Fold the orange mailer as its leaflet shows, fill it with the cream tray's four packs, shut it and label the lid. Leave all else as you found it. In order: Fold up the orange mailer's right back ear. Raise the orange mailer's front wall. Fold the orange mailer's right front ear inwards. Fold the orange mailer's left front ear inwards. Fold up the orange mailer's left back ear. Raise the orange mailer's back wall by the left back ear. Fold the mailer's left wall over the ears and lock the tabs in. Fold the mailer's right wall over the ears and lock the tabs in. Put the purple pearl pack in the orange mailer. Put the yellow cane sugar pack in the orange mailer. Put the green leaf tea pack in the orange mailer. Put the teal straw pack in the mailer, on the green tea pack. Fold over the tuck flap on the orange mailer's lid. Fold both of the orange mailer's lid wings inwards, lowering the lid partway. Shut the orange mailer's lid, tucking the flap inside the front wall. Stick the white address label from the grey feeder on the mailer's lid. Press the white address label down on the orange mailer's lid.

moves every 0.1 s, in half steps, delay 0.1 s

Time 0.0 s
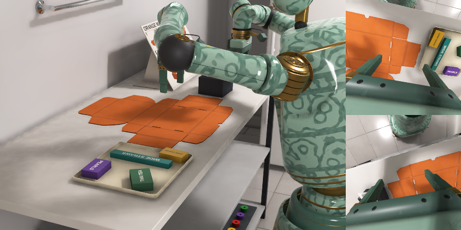C520 R559619688500600500457500410110e594577750 L497613624500600500458500409110e500568553

hold
R503492499e504488500 L503492499e507486499
R503476499e513464495 L503476499e517454496
R503460497501500503500e521440492 L505458498501500503500e526428496
R505450498e524432491 L505448498e528422497
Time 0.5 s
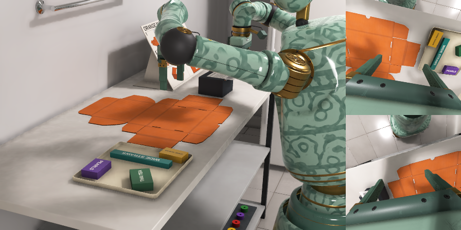C520 R559616688500600500457500410110e595573750 L497609624500600500458500409110e502564553

R503448499e519438491 L503448499e523432501
R497456501e515450491 L497456501e519444502
R498466499e515454491 L497466501e516450503
R500476500498500499500e514458493 L500478500500500500500e512458503
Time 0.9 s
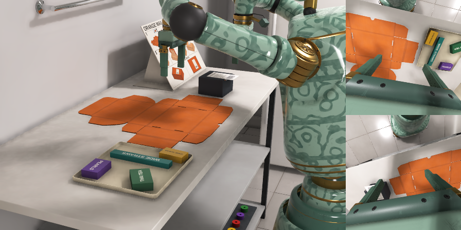C520 R559606688500600500457500410110e599560748 L497599624499600500458500409110e507549552

R500492500 L500492500499500497500e507476505
hold
L497502501500500500500
hold
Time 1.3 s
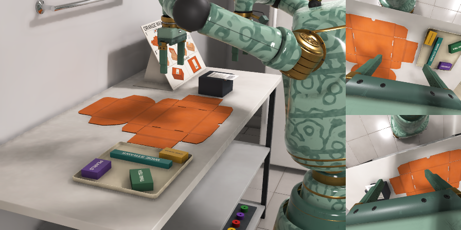C520 R559604688500600499457499410110e601555747 L497598624501600499458500409110e509543553

hold
R512486497473524501478 L503514512504524502500
R518472493445546502460 L500534526506548502497
R517462492434556502466 L501540533507558503500
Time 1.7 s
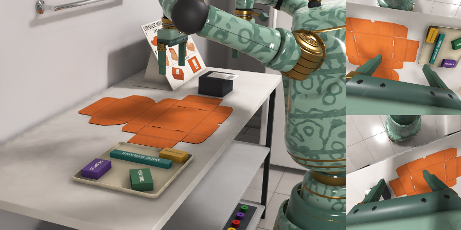C520 R560602687498599486446487417085e604557749 L497600625500600501447501415110e508544554

R512452488435556500474 L502538531507558503500
R505440485435556498500 L501540527507558503500
R497430488434556497478 L501540529507556503497
R489422495433556495500 L503538529507556503500
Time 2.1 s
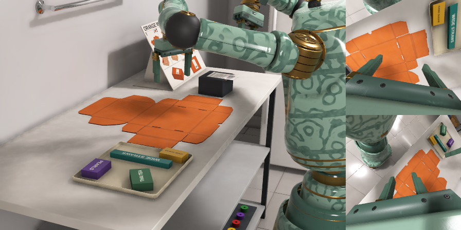C520 R561591685482582445419456461031e624569755 L497609632500600507416503446104e504555557

R483416499431556492479 L503538529507558503500
R478410506430554491500 L501538529507558503500
R474406515429550489500 L501540529509556504500
R470404529427548488500 L503540529509556504500
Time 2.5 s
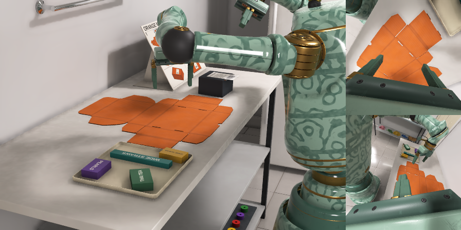C520 R557573686458549424413456520000e640572755 L497618639502599512401503487104e502565560

R468404539425546487500 L503538529507558503496
R468406549424544485500 L503538529507558503500
R466410559422540484500 L503536528507552503500
R464418567422538484500 L502522516505532504500
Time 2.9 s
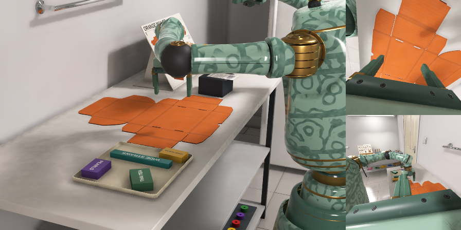C520 R550553696434512426425489565000e651572753 L498626645506599515404501530100e502575565

R465424576422536484500
R465434585420532483500
R465444592418530482500 L501498498500500500500
R463458600417530480500
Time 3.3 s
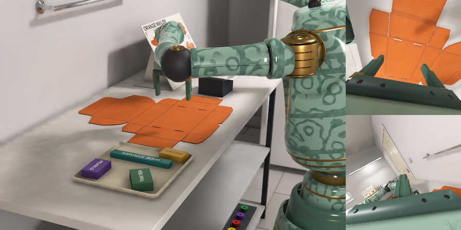C520 R543538713417483447445540573000e656571752 L498628647506598516408499538100e502579566

R467470597421526481500
R476484570442518488500
R484496541466512494500
R490500528476508496500
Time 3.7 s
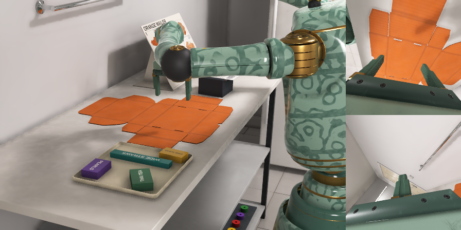C520 R537533731408472473462577552000e656571752 L498628647506598516408499539100e502579566

R492500525478506495500
R492500525478506495500
R491500526478506495500e497494501
R491500526477508492500e497492501
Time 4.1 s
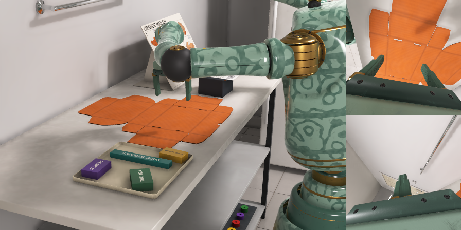C520 R535533737406471482466585540000e656571752 L498628647506599516408499539100e502579566

R485508544463512490500e493496501
R473526573435518483500e490490502 Le498500499
R465540585421520481500e482490505
R464554589411522479500e477490508
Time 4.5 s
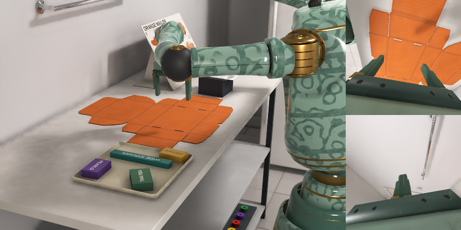C520 R531537748403476501476596512000e654570752 L498628647506599516408499539100e502578566

R465572576414522478500e473492508
R468582560418524478500e468492508
R467596547418524473500e462490507
R469608532419524471500e456490507
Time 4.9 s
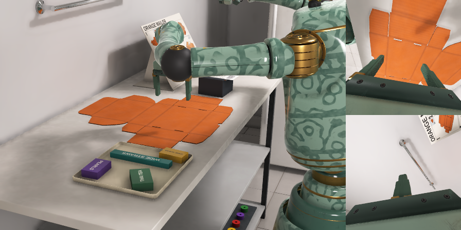C520 R524553764404500527488588453000e648568753 L498628647506599516408499538100e502578566

R471618516419526470500e449488506
R475624498423528467500e446486505
R480628476427528462500
R488634458429530456500
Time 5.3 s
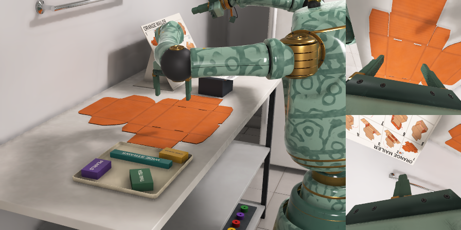C520 R518580766415540534489549414000e638565755 L498628647506599516408499538100e502578566

R495634437433530449500
R503630418440530443500e413478489
R513622399446530438500
R525610382455530433500
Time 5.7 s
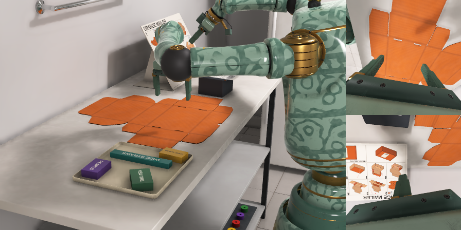C520 R518608751445581521477510403000e621563754 L498628647506599516408499539100e502578566

R537596370468526427500
R543576366481522424500
R534546397490514441500
R516516453e453484469
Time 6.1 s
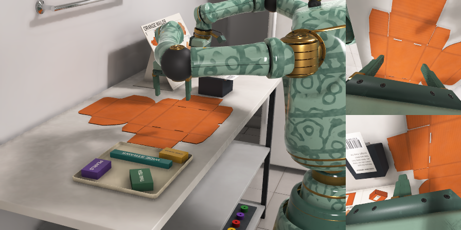C520 R525628724497600508462506408000e597558746 L498628647506599516408499539100e502578566

R507502490498502495500e489490491
R504498500498500499500
R500498500
hold
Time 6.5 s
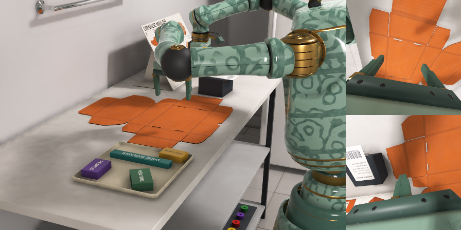C520 R526628721503600507461508408000e591556742 L498628647506599516408499539100e502578566

hold
hold
L503498499
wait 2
R495504502 L498504506
R464530517 L480532531
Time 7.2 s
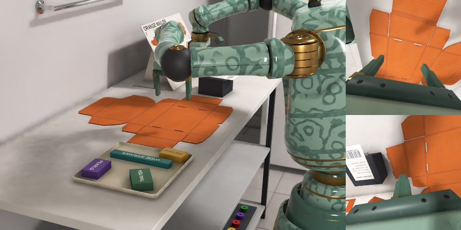C520 R526629721503600507462508408000e591556742 L498628647506598516408499538100e502578566

R431556533500502500500 L460564557
R415572541 L453582569
R417572540499502502500 L458584562502498501500
R439576530 L474576539
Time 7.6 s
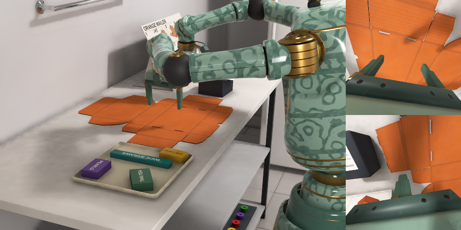C520 R511641729504600506461508408000e581565736 L490642659507599516408500539100e503585578

R461580520 L489568515
R480566511 L498554504
R492544503 L501536503
R500522500 L500516500
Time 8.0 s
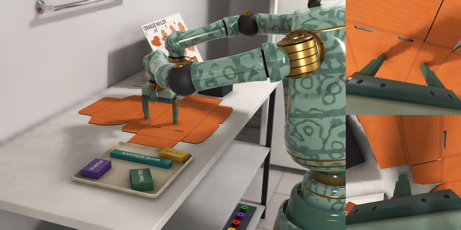C520 R504656732504600506460507408000e572579727 L488655662506598516408500538101e506594585

hold
hold
hold
R499504502 L500518500
R499506502 L500524500
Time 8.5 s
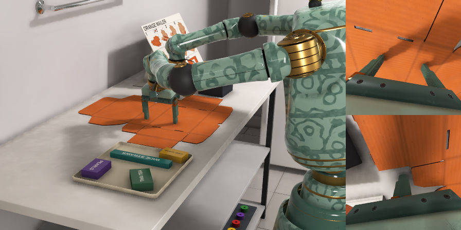C520 R505658732503600507460507408000e572581727 L488655662507598516408500538100e507595585

hold
hold
R494500493
R490494483
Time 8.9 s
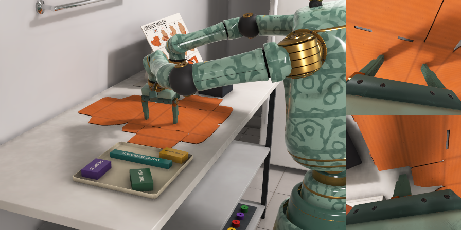C520 R505658732503600507460507408000e571581727 L488655662507598516408500538100e507595585

R488494477
R491498481
R493504491
R496506498
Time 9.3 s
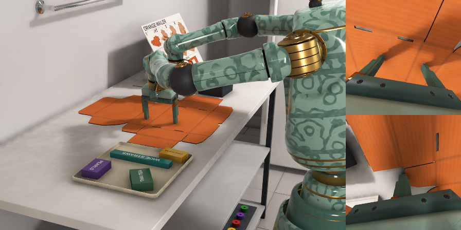C520 R503657728503600507460507408000e570580725 L488655662507598516408500538100e507595585

R497506501
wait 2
R503488514
R509478525
R508496523
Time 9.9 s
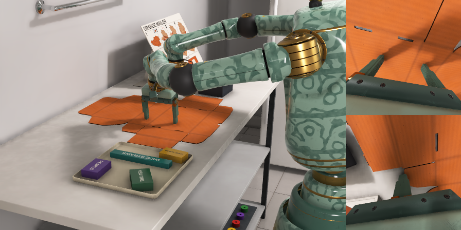C520 R503656729503600507460507408000e570580725 L488655662507598516408500538100e507595585

R502522512
R498524504
hold
hold
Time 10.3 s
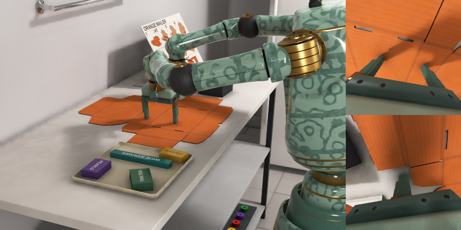C520 R504658732503600507460507408000e571581726 L488655662507598516408500538100e507595585

hold
hold
R497502503
hold
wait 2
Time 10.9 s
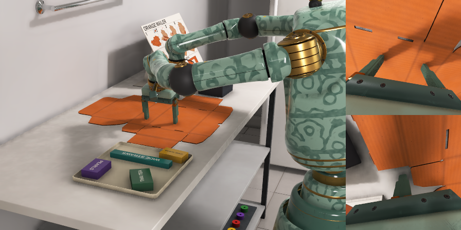C520 R504658732503600507460507408000e571581726 L488655662507598516408500538100e507595585

R497506501
R497510501
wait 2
R494502493
R492496483e493488495
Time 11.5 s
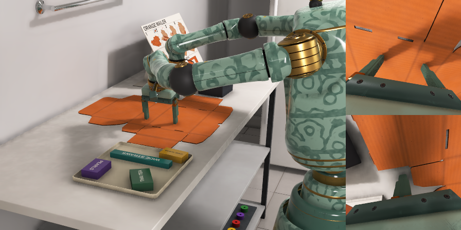C520 R504658732503600507460507408000e571581726 L488655662507598516408500538100e507595585

R489494480
R491498485
R495506491
R497508497
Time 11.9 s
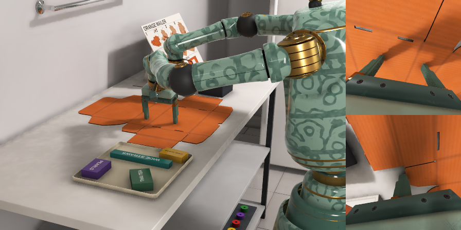C520 R502657729503600507460507408000e570580724 L488655662507598516408500538100e506595585

hold
hold
R503490512500500500500
R508480523
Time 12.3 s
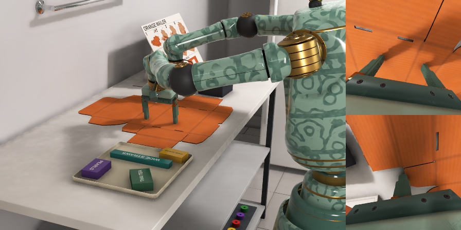C520 R502657728503600507460507408000e569580724 L488655662507598516408500538100e506595585

R508496523
R503522512
R499524506
hold
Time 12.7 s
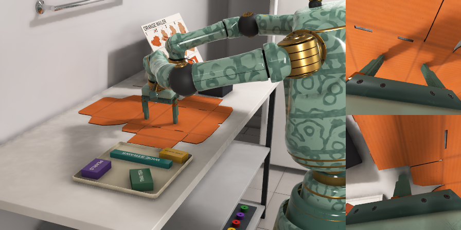C520 R504658732503600507460508408000e571580726 L488655662507598516408500538100e506595585

hold
hold
R498506499
R498508499
R497510501
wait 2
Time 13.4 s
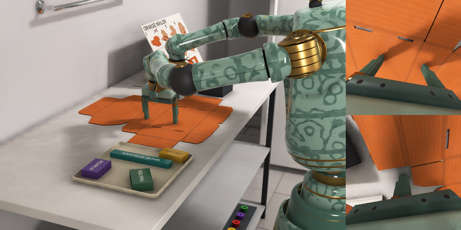C520 R504658732503600507460507408000e571581726 L488655662507598516408500538100e506595585

R495502491
R492496483
R489494480
R490498483
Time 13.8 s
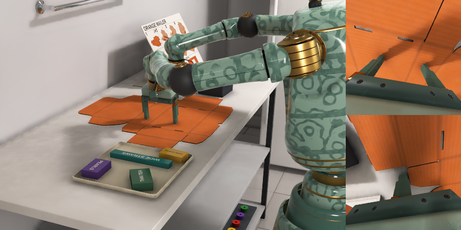C520 R503657730503600507460508408000e570580726 L488655662507598516408500538100e506595585

R493504491
R498508499
R499508502
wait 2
R504492515 L500526500
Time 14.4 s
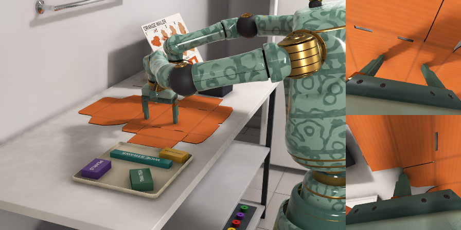C520 R502657728503600507460507409000e569581724 L488655662507598516408500538100e506595585

R508484527 L500528500
R505502524
R500524511
R498524504
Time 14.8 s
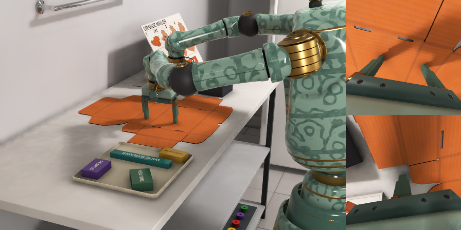C520 R504656732503600507460507408000e571580726 L488655662507598516408500538100e506595585

hold
hold
R494504493
R491500485
